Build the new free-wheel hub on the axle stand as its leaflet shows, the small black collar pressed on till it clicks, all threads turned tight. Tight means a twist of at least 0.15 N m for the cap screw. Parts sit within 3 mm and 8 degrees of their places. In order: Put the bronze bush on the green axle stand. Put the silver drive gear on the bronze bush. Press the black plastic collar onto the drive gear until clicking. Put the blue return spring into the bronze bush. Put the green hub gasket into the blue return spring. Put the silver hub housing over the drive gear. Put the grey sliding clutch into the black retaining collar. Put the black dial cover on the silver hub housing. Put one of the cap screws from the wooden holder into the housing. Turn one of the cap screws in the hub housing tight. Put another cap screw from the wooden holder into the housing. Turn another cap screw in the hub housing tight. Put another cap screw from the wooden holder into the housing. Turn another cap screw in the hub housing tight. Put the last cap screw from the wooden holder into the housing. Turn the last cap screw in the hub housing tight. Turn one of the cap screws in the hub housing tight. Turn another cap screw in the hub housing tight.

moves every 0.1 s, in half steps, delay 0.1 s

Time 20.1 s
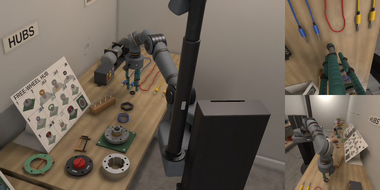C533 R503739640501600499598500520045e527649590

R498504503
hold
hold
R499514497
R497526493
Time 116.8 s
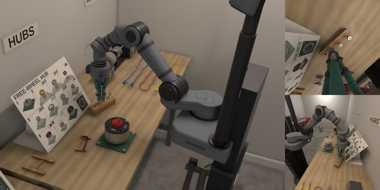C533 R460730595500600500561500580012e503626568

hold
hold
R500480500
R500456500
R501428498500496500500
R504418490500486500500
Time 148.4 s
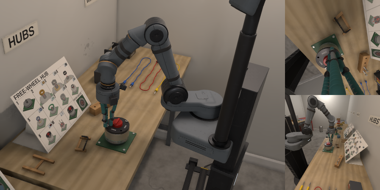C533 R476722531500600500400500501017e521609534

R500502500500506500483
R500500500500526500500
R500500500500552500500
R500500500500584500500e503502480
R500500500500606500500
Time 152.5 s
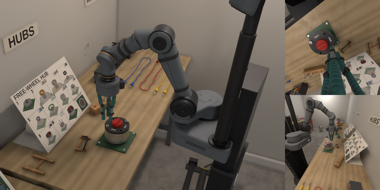C533 R476711533499600500491500400024e527611521

R488508580499418497500
R487518593498404499500
R487518598500396500500e470510559
R487516600500394500500e471514562
R487518598500394500500
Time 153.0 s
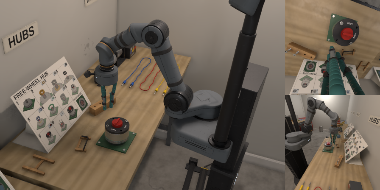C533 R473713555500600500567500426024e521611534

R485518599500394500500
R486518602501394503500
R487518600501394503500
R488518596500394500500
R486516595500396500500
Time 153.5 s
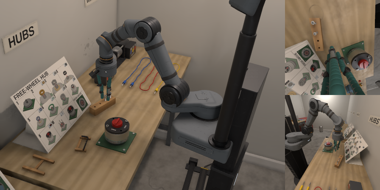C533 R469718582500600500599500515024e514615553

R487516589500406500500
R491516575499422502500
R493518552501442503500
R495522530502464501500
R496518514502482501500
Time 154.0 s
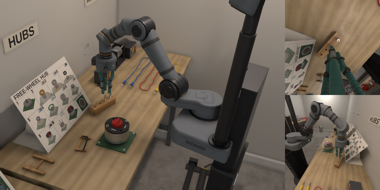C533 R466723602500600500565500576024e510621571

R497510505
R502502501
R503500499500500500500
hold
hold
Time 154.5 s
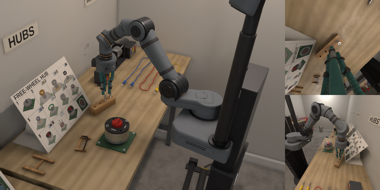C533 R466725603500600500561500579024e509622573

R499512502
R500522500
R498526499
R498522499500500500483
R500514500
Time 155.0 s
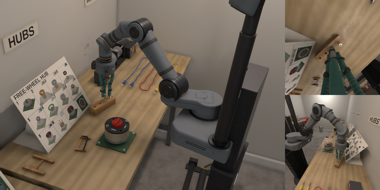C533 R466729603500600500561500579024e507624574

R500506500
hold
R500500500
hold
hold
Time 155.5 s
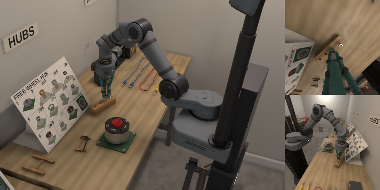C533 R466730603500600500561500579012e507625574

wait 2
R500482500
R500460500
R501436498500498500500
R501424494500490500500
R505438480500468500500
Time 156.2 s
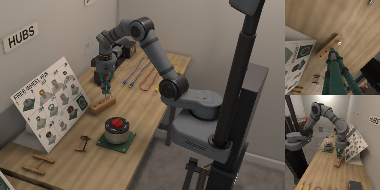C533 R466722603500600500560500580012e509622572

R510460464498446499500
R514478450499424497500
R516486444501410498500
R516488440500404500500
R517488438498402499500e521480462
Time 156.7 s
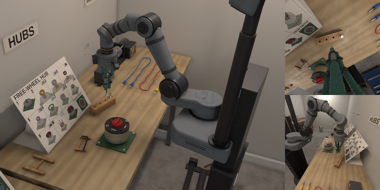C533 R469712593500600501510499600012e516614565

R517490438499400497500e520482463
R517490435499402497500
R517490438499402497500
R518488441498402499500
R516488440498402499500
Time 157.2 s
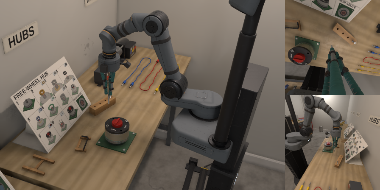C533 R473709576500600501427499568012e523609556

R517488438498402499500
R517490438499402497500
R517490438499402497500
R516490440498404499500
R516490444498408499500
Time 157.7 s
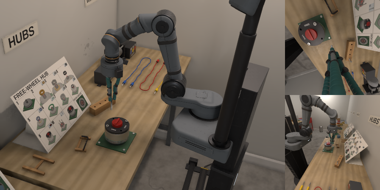C533 R479705557500600501403500474012e532606549

R513492452498422499500
R510496461498436499500
R507508474498458499500e505498489
R505516484500476500500
R501512494500490500500
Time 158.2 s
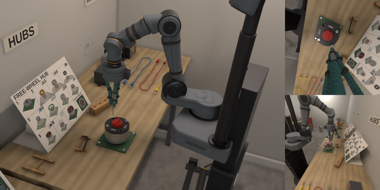C533 R482705547500600500433500426012e534605547

R501504498
hold
hold
R497508501
R494516501
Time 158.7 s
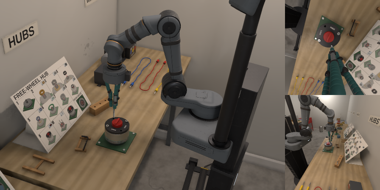C533 R482706546500600500436500423012e534605547

R496520502
R499522502499498502500
R502532501499492502500
R501542498500486500500
R499546497500486500500
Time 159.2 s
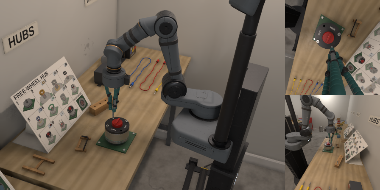C533 R481712547500600500438500422012e531606547

R498542499500488500500
R500532500
R500522500
R500512500
R499504497497500505500
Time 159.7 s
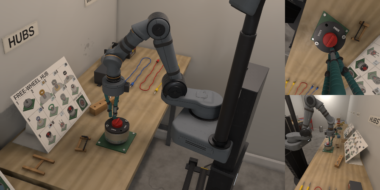C533 R481722547502600502445502417013e523608546

hold
hold
R498504499500516500500
R498504499500538500500
R498504499499568502500
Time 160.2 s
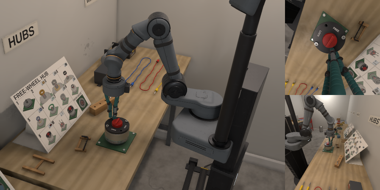C533 R481722547500600501441501419012e524608547

R498504499499594502500
R498504499500608500500
R498504499500612500500
R498504499500612500500
R498504499500610500500
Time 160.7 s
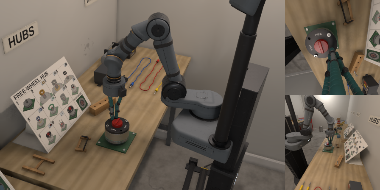C533 R481722547500600500401500489012e524608544

R499502497500610500500
R499502497499610502500e498502480
R499502497499612502500
R499502497500612500500
R498502499500610500500
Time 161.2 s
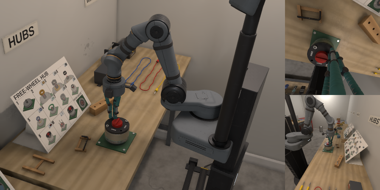C533 R481723547500600500447500585012e523608539

R498502499500610500500
R499502497500610500500
R499502497499612502500
R499502497499612502500
R499502497500612500500
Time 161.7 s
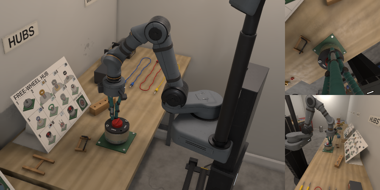C533 R481723547500600500534500594012e523608537

R498502499500610500500
R498502499500610500500
R499502497500612500500
R499500497500612500500
R499500497500610500500
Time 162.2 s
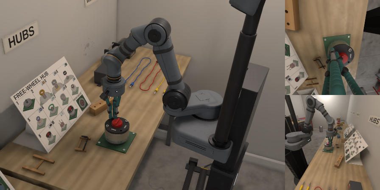C533 R481723547500600500598500520012e523609534

R498500499500610500500
R498500499502610501500
R499500497502612501500
R499500497500610500500
R498500499499604502500
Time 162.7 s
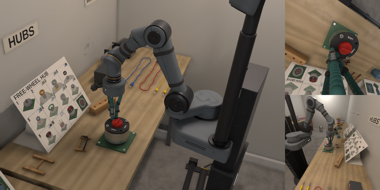C533 R481723547500600500568500427012e523610531

R498500499500582500500
R499500497500554500500
R499500497500526500500
hold
hold
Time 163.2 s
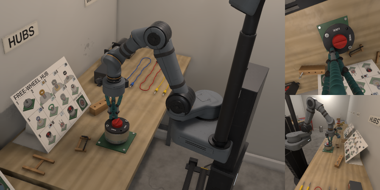C533 R481723547500600500511500401012e523611530

R498500499500500500510
R498500499500500500504
hold
hold
R502498501500496500500
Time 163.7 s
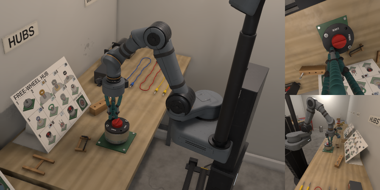C533 R481723546500600500510500401016e523611530

R502486501500482500500
R502476501500464500500
R500480500500434500500
R500492500500406500500
R500500500498394499500
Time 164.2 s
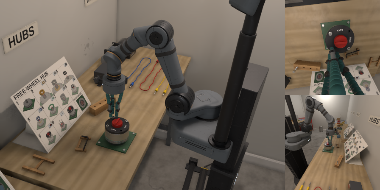C533 R481719547500600501538501407016e525610530

R500502500498392499500
R500500500500390500500e501500503
R500500500500390500500
R501500498500392500500
R500500500500392500500
